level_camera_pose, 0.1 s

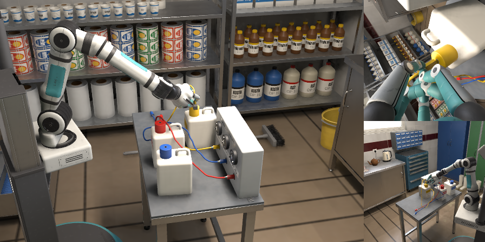R 47 831 1657, 52 53 67, -85 28 44, 9, tips 0 -10 147, -16 3 116, 16 21 147, 0 -2 132, 21 8 90. Base. Camera 1071, 0 49 87, 100 1 0
R512708664552553567415528544009t500500500i500500500m500500500r500500500l500500500 B500500500

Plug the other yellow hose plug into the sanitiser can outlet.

R512710664552553567415527544011t500505497i498503497r506494493l499499503
